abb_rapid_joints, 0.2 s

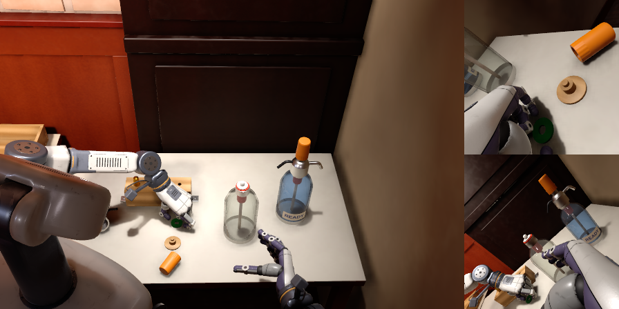R joints 46 79 -84 122 -113 -19 -101, 449 -168 951, 9 98 -17, 100 -9 0, 96, tips 15 -12 123, 21 106 124, 4 106 125, -13 107 122, -28 104 102. L joints 70 33 -96 70 118 -50 -73, 566 117 756, 0 0 -100, 4 100 0, 29, tips 16 -16 107, 16 -77 107, 6 -43 74, -10 -40 66, -21 -39 59. Torso joints 676. Base. Camera -170 -382 1884, 66 30 -69, 44 -90 4
T_ROB_R: MoveAbsJ [45.7,79.1,-83.9,122.1,-112.8,-18.6,-101.5], vmax, fine, tool0;
T_ROB_R: g_MoveTo 96.0;
T_ROB_R: Set_thumb [15.0,-12.0,123.1];
T_ROB_R: Set_index [21.1,105.7,124.2];
T_ROB_R: Set_middle [4.0,106.3,125.3];
T_ROB_R: Set_ring [-12.5,106.7,121.6];
T_ROB_R: Set_little [-28.1,104.4,102.2];
T_ROB_L: MoveAbsJ [69.9,33.5,-96.4,70.5,117.5,-50.0,-72.6], vmax, fine, tool0;
T_ROB_L: g_MoveTo 28.8;
T_ROB_L: Set_thumb [15.9,-16.4,106.7];
T_ROB_L: Set_index [16.4,-77.0,107.5];
T_ROB_L: Set_middle [6.4,-43.4,74.4];
T_ROB_L: Set_ring [-10.0,-40.0,66.2];
T_ROB_L: Set_little [-21.4,-39.4,59.4];
Set_torso [676.1];
Set_base [0.0,0.0,0.0];

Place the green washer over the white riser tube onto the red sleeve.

T_ROB_R: MoveAbsJ [45.7,79.1,-83.9,122.1,-112.8,-18.5,-101.4], vmax, fine, tool0;
T_ROB_R: Set_thumb [14.9,-12.0,123.1];
T_ROB_L: MoveAbsJ [69.8,33.5,-96.4,70.3,117.5,-50.1,-72.7], vmax, fine, tool0;
T_ROB_L: g_MoveTo 21.6;
T_ROB_L: Set_thumb [16.9,-21.4,106.7];
T_ROB_L: Set_index [16.4,-72.0,107.5];
T_ROB_L: Set_middle [6.4,-43.4,74.8];
T_ROB_L: Set_ring [-10.2,-40.0,66.7];
T_ROB_L: Set_little [-20.6,-39.3,59.2];
